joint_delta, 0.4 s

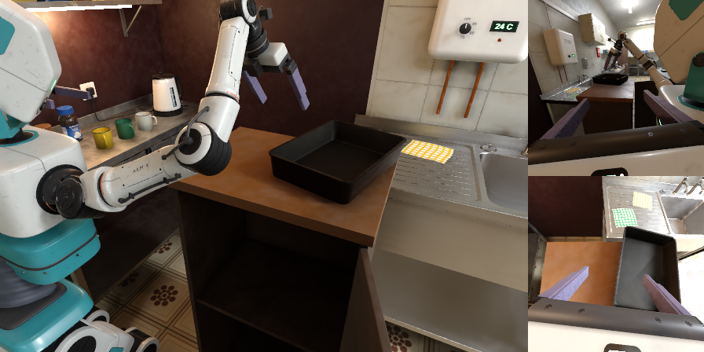R joints -31 117 79 73 -93 108 16, 468 -524 1283, 52 -19 -84, -22 -97 8, 128. L joints 53 24 15 142 -74 87 23, 277 77 1258, 22 -97 -7, -97 -22 9, 128. Torso joints 317. Camera -307 -852 1530, 78 38 -49, 44 -90 0

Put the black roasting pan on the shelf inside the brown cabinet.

R477493515493473500503500 L499500500500500500499500
